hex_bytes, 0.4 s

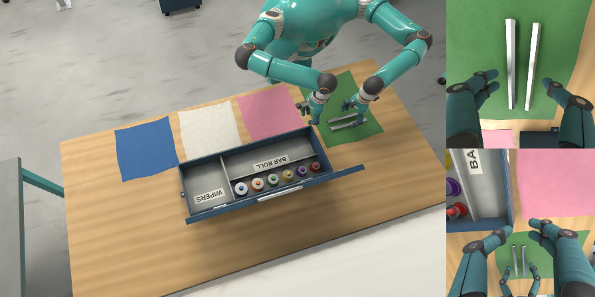R 336 1047 582, -1 100 0, -28 0 96, 26, tips 0 -22 146, 12 21 147, -12 21 146. L 552 1138 633, 1 100 -1, 27 -1 -96, 72, tips 0 45 146, 12 -44 146, -12 -44 147. Base. Camera 1180, -2 92 39, 100 2 0

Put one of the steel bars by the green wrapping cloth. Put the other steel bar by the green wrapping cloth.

800800800800800800CBF80080080080080080080080080080080D8D58008008006D7800800800800800800800800800800800800
